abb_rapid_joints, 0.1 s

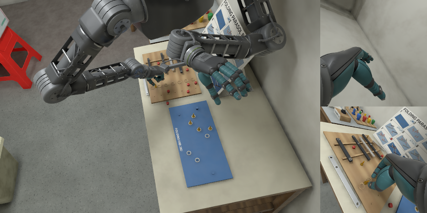R joints -17 60 -87 128 -15 -31 -1, -66 -97 54, 0 0 -100, -8 100 0, 6, tips 15 31 124, 15 62 126, 6 43 74, -10 40 66. L joints 53 -6 -80 111 -43 -104 65, 446 -154 505, 84 0 -55, -55 0 -84, 96, tips 15 12 123, 21 -106 124, 4 -106 125, -13 -107 122. Torso joints 535. Base. Camera 702 -471 1048, -52 25 -82, 57 82 -11
T_ROB_R: MoveAbsJ [-16.9,60.0,-86.7,127.8,-14.7,-30.9,-0.7], vmax, fine, tool0;
T_ROB_R: g_MoveTo 6.2;
T_ROB_R: Set_thumb [15.1,31.5,124.4];
T_ROB_R: Set_index [15.2,62.2,125.9];
T_ROB_R: Set_middle [5.9,43.2,74.4];
T_ROB_R: Set_ring [-10.2,40.5,65.7];
T_ROB_L: MoveAbsJ [52.9,-6.0,-80.4,111.1,-42.6,-103.8,64.7], vmax, fine, tool0;
T_ROB_L: g_MoveTo 96.0;
T_ROB_L: Set_thumb [15.0,12.0,123.1];
T_ROB_L: Set_index [21.1,-105.7,124.2];
T_ROB_L: Set_middle [4.0,-106.2,125.3];
T_ROB_L: Set_ring [-12.6,-106.9,121.5];
Set_torso [535.4];
Set_base [0.0,0.0,0.0];

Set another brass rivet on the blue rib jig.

T_ROB_R: MoveAbsJ [-17.2,59.2,-86.5,126.1,-15.2,-30.1,-0.3], vmax, fine, tool0;
T_ROB_R: g_MoveTo 6.1;
T_ROB_R: Set_thumb [15.1,31.2,124.2];
T_ROB_R: Set_index [15.0,62.1,125.9];
T_ROB_R: Set_middle [5.7,43.3,73.8];
T_ROB_R: Set_ring [-10.2,40.4,65.8];
Set_base [-0.2,0.1,0.0];
